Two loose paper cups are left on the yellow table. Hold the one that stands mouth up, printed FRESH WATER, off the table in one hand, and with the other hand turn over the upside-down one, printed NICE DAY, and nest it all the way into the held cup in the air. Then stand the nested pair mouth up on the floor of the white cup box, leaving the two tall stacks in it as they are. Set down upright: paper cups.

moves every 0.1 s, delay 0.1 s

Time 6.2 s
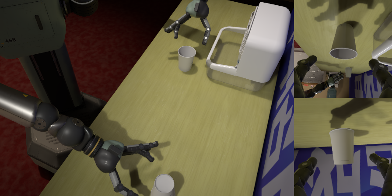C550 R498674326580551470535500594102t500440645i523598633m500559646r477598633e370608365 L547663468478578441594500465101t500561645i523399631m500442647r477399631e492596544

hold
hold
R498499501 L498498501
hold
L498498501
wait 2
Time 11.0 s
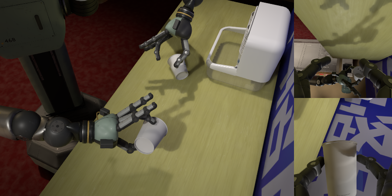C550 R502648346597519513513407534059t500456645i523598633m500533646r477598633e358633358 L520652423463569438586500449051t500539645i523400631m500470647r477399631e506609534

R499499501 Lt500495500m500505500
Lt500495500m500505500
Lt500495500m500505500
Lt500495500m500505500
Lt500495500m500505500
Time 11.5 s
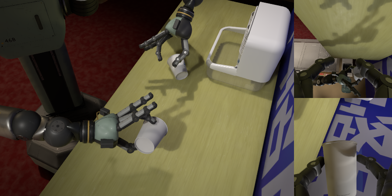C550 R503648346597519513513407535059t500456645i523598633m500533646r477598633e358632358 L520652423463569438586500449038t500533645i523399631m500477647r477399631e506610534

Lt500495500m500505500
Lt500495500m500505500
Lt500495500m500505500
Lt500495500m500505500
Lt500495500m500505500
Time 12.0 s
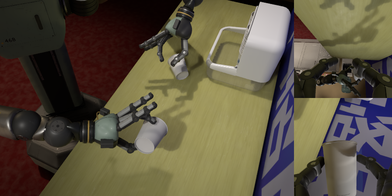C550 R503648346597519513513407535059t500456645i523598633m500533646r477598633e358632358 L520652423463569438586500449024t500526645i523399631m500485647r477399631e506610534

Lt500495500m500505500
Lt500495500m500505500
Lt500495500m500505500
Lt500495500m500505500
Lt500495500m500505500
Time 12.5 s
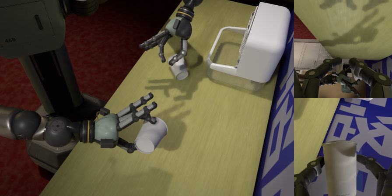C550 R503648346597519513513407535059t500456645i523598633m500533646r477598633e358632358 L520652423463569438586500449010t500519645i523399631m500491647r477399631e506610534

Lt500495500m500505500
Lt500495500m500503500
Lt500496500i500498498m500499500
L499498502501496502500t500501500m500491500
L500497505504491506500t500505500m500487500
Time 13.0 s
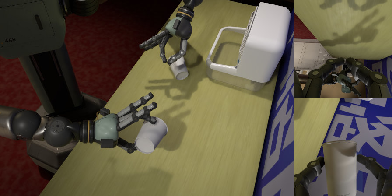C550 R503648346597519513513407535059t500456645i523598633m500533646r477598633e358632358 L520652424463569437587502451003t500514645i523399631m500493647r477399631e506610535

L501495508507485510500t500509500i500497497m500486500
L502493510509479514500t500511500i500497497m500486500
L502493512509476516500t500512500m500487500
L502494513510475517500t500512500m500488500
L502495512510475517500t500513500m500488500
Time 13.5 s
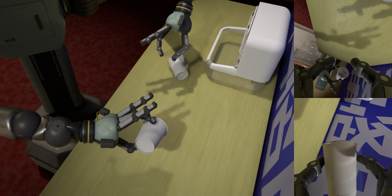C550 R503648346597519513513407535059t500456645i523598633m500533646r477598633e358632358 L522650428469569435595528484033t500526645i523399631m500475647r477399631e503610539

L502496511509475517500t500513500m500488500
L503496512508474517500t500513500m500488500
L503497513508474517500t500513500m500488500e493507507
L502498513508474517500t500513500m500488500e494508507
L502499512507475517500t500513500m500488500
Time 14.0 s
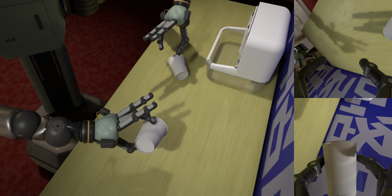C550 R503648346597519513513407535059t500456645i523598633m500533646r477598633e358632358 L524648435479571433573557538071t500545645i523400631m500456647r477399631e497614545

L502500512506475517500t500513500m500488500
L502501512505474518500t500512500m500488500
L503501512505474518500
L503502512505474518500
L502503512504474518500
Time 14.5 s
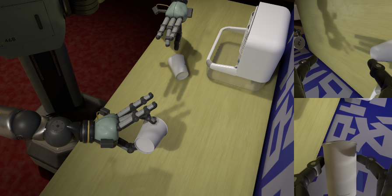C550 R503648346597519513513407535059t500456645i523598633m500533646r477598633e358632358 L526649441487572432524569568100t500559645i523400631m500441647r477399631e492617549

L502504512503474517500
L502505512503474517500e491510506
L502506512502474518500e491512506
L502507512502474518500e492511507
R499498501 L503507513501474518500
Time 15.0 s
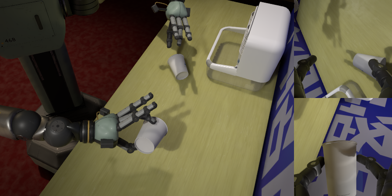C550 R503648346597519513513407535059t500456645i523598633m500533646r477598633e358633358 L528652447495572431472565570101t500560645i523400631m500441647r477399631e487621553

L502508512500474518500
L502509512500474518500
L502510512500474518500
L503510512499474518500
L503511512498474518500
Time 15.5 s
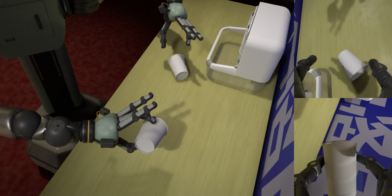C550 R503647346597519513513407535059t500456645i523598633m500533646r477598633e358632358 L530658454505572431420544540102t500560645i523400631m500441647r477399631e479627557

L502512512498474518500e490515504
L502514512497474518500e489516504
L503514512497475518500
L502513511497477516500
L502512510497479514500
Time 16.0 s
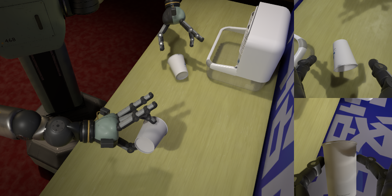C550 R503647346597519513513407535059t500456645i523598633m500533646r477598633e358632358 L532666460513572432401514495102t500560645i523400631m500441647r477399631e472634560

L501509508497484511500
L500506506498488508500
L500503503499493505500
L499501502500497502500
Le501504499
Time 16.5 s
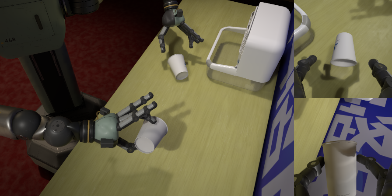C550 R503647346597519513513407535059t500456645i523598633m500533646r477598633e358632358 L533670463517571432403500476102t500560645i523400631m500441647r477399631e469637560

L499499501
hold
Lt500499500i500498498m500499500
L498503498t500495500m500502500
L497510495t500495500m500503500
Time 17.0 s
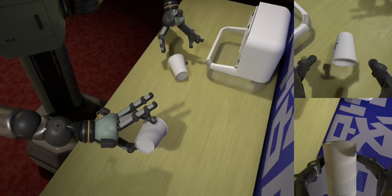C550 R503647346597519513513407535059t500456645i523598633m500533646r477598633e358632358 L533670462517572432403500476101t500559645i523400632m500441647r477399631e469638560

L498516493
L499521491m500503500
L500520490500501500500m500503500
L500517492t500499500m500503500
L500513494t500498500m500504500
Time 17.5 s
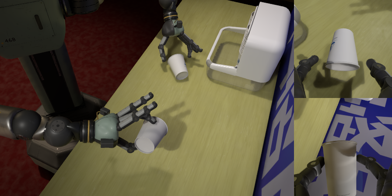C550 R503648346597519513514407535059t500456645i523598633m500533646r477598633e358632358 L533681457516572432403500477092t500555645i523400632m500445647r477399631e471641559

L500509496t500497500
L500505497m500504500e503508497
Lt500497500m500504500e501506498
Lm500504500
Lt500497500m500504500
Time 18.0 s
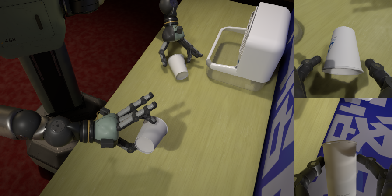C550 R503647346597519513513407535059t500456645i523598633m500533646r477598633e358632358 L533684456516572432403500477083t500552645i523400632m500451647r477399631e472644558

Lt500497500m500504500
Lt500497500m500504500
Lt500497500m500504500
Lt500497500m500504500
Lt500497500m500504500
Lt500497500m500504500
Lt500497500m500505500
Lt500497500m500505500
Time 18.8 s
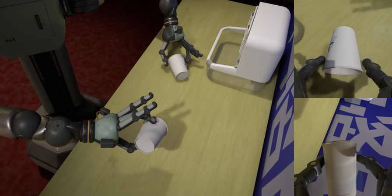C550 R503647346597519513513407535059t500456645i523598633m500533646r477598633e358632358 L533684456516572432403500477070t500547645i523400632m500459647r477399631e472644558

Lt500497500m500505500
Lt500496500m500505500
Lt500496500m500505500
Lt500498500i500498498m500504499r500499499
Li500500499r500501501
Li500501500r500502501
Lr500502501
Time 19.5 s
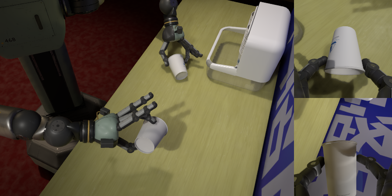C550 R503647346597519513513407535059t500456645i523598633m500533646r477598633e358632358 L533684456516572432403500477064t500545645i523401633m500463647r477400631e472644558

hold
R498498502502500500500 L499492501i500497498r500504503
R498496503506499500500 L499478501
R497494505510498499500 L497468498500504497500
R497493508513497499500 L494464492500511492500
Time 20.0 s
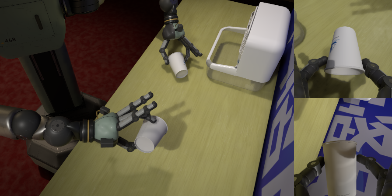C550 R502646347597518515513405529059t500456645i523598633m500533646r477598633e358633358 L533678456516572432403500477063t500545645i523404635m500464646r477405635e473641558

R496492509515496499500 L492470487501517488500
R497491509516496499500 L491482485501522485500
R497492509517496500500 L490489483500525483500e514496494
R497491510517496500500 L490492483500525482500e515497493
R496490509516496499500 L489492483501525482500e516497492
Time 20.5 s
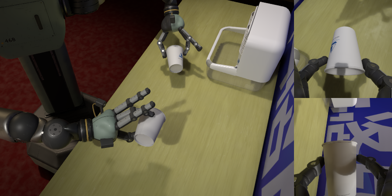C550 R501643352596511526511401501058t500456645i523598633m500533646r477598633e358638359 L529667448509569429404526514063t500545645i523403634m500464646r477406636e480636556

R496491508516496499500 L489492483501525482500t500497500m500503500e516494492
R496492508516496500500 L490492482500525483500
R496491509516496500500 L490492482499525483500
R497492509515495500500 L490491483499524482500m500504500
R497491510516494501500 L489491483498524481500
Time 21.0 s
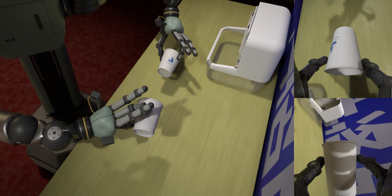C550 R500638356594502535512405472058t500456645i523598633m500533646r477598633e359642360 L524663438498569427434554553062t500544645i523403634m500464647r477406636e488632551

R496491510516495501500 L489492483498524482500
R496491509515495501500 L490492483497524483500e518495488
R497491509515494501500 L490492483496524483500e517496488
R497491509515493502500 L490492483495525482500e516495488
R497492509515493502500 L490492483495524483500e515494487
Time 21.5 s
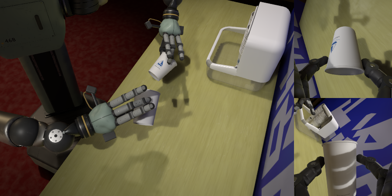C550 R498634361589493544519417448058t500456645i523598633m500533646r477598633e362646362 L519659429488568427484571569061t500544645i523403634m500465647r477406636e496629546

R496491509515493502500 L489492483495524483500e516496485
R496492509514493502500 L489492482494524482500
R497491509514492502500 L490491482493524482500
R497491510515492503500 L490491483492524482500
R497491510514492503500 L490492483492524483500
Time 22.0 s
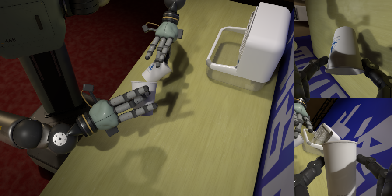C550 R497629366583483553531435431058t500456645i523598633m500533646r477598633e366647365 L514655419477566428538574555061t500544645i523403634m500465647r477406636e504626538

R496491509514492503500 L489492483492523483500
R496491509514491504500 L489492482491523482500
R496491509513491504500 L489492482490523482500
R497491510513491504500 L490492483489523483500
R497491510513491504500 L490492483488523483500
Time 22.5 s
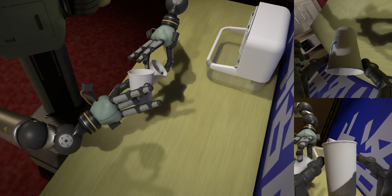C550 R496625370575475560547457423058t500456645i523598633m500533646r477598633e371647367 L508651409467563430578560518061t500544645i523403634m500465647r477406636e511623530

R497491510513491504500 L490492483488522484500
R496491509512491505500 L489492483488522484500
R496491509512490505500 L489491482487522483500
R497490510512490505500 L490491482487522483500
R497491510513490505500 L490492483487522484500
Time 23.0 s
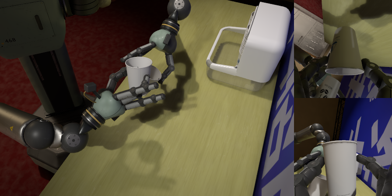C550 R494621375567466566564480425058t500456645i523598633m500533646r477598633e376646370 L503647399457560432590532471061t500544645i523403634m500465647r477406636e517621520

R499493513512490504500 L490493484488520485500
R504497519511491504500 L491493486489518486500
R509499522508493504500 L493494489492514489500
R512502521505496502500e512502511 L494495492494511492500
R510503518502498501500e509501509 L496497495496507495500t500497499
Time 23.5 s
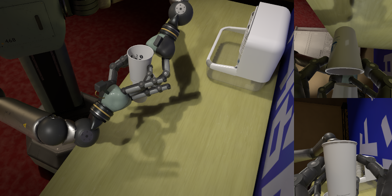C550 R497619383560458569575500434058t500456645i523598633m500533646r477598633e383646375 L499644391450559437579502439061t500544645i523403634m500465647r477406636e522621510

R507504514
R504502508
R501501504
hold
hold
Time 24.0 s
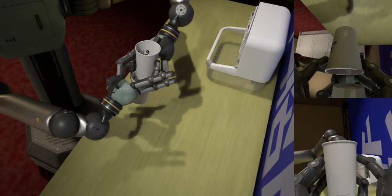C550 R501620388559458569576501435058t500456645i523598633m500533646r477598633e385646377 L499644390449559437576498436060t500543645i523403634m500465647r477406636e522621509

hold
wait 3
R494504502499500499500
R491511502 Lt500497500m500504499
R491516500498500499500
R492518499498499499500
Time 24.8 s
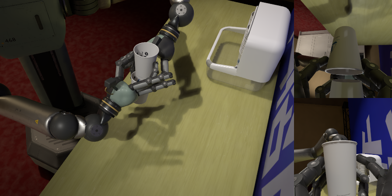C550 R499623388559458569576500435058t500456645i523598633m500533646r477598633e383649376 L499644390449559437577498436059t500543645i523403634m500465647r477406636e522621509

R495518500497499501500
R497515500495500504500
R498511501494500505500
R498508501494500504500
R499504501495500503500
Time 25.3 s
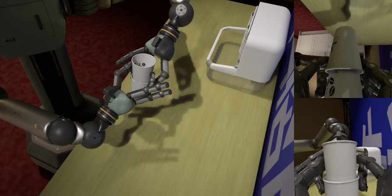C550 R498633388560467573577498436058t500456645i523598633m500533646r477598633e381648374 L499644390449559437577498436059t500542645i523403634m500466646r477406636e522621509

R499503501496500503500
hold
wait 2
Rm500499500
Rt500501500m500499500
Rt500499500m500501500
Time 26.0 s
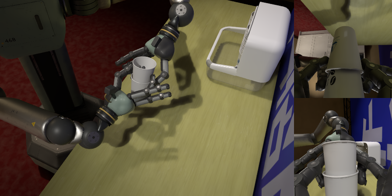C550 R498634388561472574577498436059t500456645i523598633m500533646r477598633e381646373 L499644390449559437577498436059t500542645i523403634m500466646r477406636e522621509

Rm500501500
Rt500498500m500502500
Rt500498500
Rt500494500m500505500
Rt500492500i500502498m500512500r500502498
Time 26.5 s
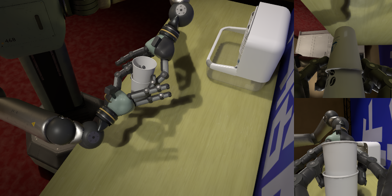C550 R498634388561472574577498436064t500454645i523598633m500535646r477598633e381646373 L499644390449559437577498436058t500542645i523403634m500466646r477406636e522621509

Rt500492500i500503497m500513500r500503497
Ri500504496m500510500r500504496
Rt500498500i500504496r500504496
Rt500501500
R498496502t500502500
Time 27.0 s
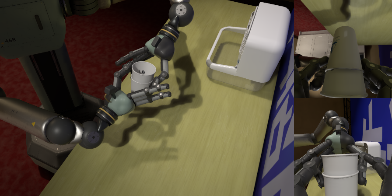C550 R498634388561472574577498436083t500447645i523597634m500548646r477597634e381646373 L499644390449559437577498436059t500542645i523403634m500466646r477406636e522621509

R498491504499500501500t500502500
R498488505498500502500
R499486505498500502500i500504497r500504497
R499489504
R498494502
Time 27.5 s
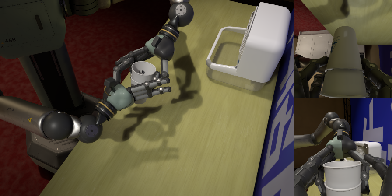C550 R498629389562475574577498436082t500449645i523598633m500548646r477598633e380645373 L499644390449559437577498436059t500542645i523403634m500466646r477406636e522621509

Ri500504496r500504496
R498499501
Ri500504497r500504497
Ri500503498r500503498
Ri500504497r500504497
R499499502i500501499r500501499
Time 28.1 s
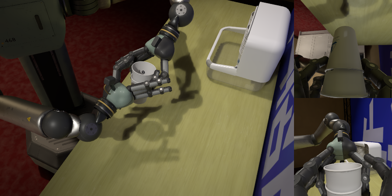C550 R498629390562475574577498436082t500449645i523602630m500548646r477602630e380645372 L499644390449559437577498436059t500542645i523403634m500466646r477406636e522621509

hold
hold
hold
R499498501496501504500t500504500m500496500
R499497502492501507500t500507500m500493500
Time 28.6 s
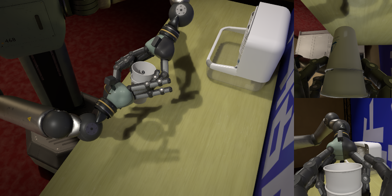C550 R498629390563478575576499435081t500449645i523602629m500548646r477602629e380644372 L499644390449559437577498436059t500542645i523403634m500466646r477406636e522621509

R499496502490500508500t500510500m500489500
R499497502490500509500t500510500m500490500
R500497501490500509500t500508500m500495500
R500497502490500509500t500503500m500496500
R500496502490500508500t500504500
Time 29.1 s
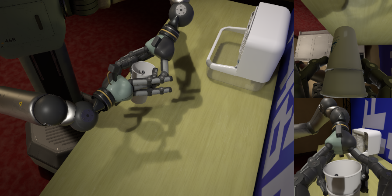C550 R499628391564502576576499436059t500460645i523602629m500537646r477602629e380632370 L499644390449559437577498436059t500542645i523403634m500466646r477406636e522621509

R499497502491501508500m500494500
R498502501494501505500t500511498i500497503m500483497r500497503
R497507500t500502500i500500499m500500501r500500499
R497509499i500501499m500504501r500501499
R497510499
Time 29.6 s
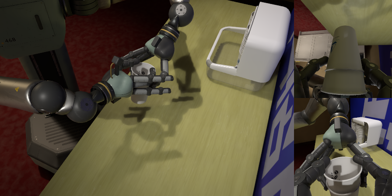C550 R499631390564514575576499435048t500465645i523601630m500531647r477601630e380627369 L499644390449559437577498436060t500542645i523403634m500465646r477406636e522621509

R497510499t500498500m500504500
R497509499
R497508500t500499500
R498506500
R498503501
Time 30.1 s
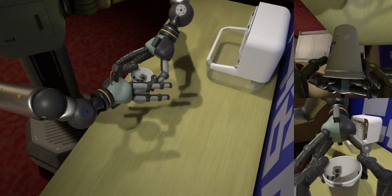C550 R498636390565514575576499435054t500463645i523603629m500535647r477603629e380629369 L499644390449559437577498436061t500543645i523403634m500464647r477406636e522621509

R499500502
R499493502
R499486502
R494480497
R490479491
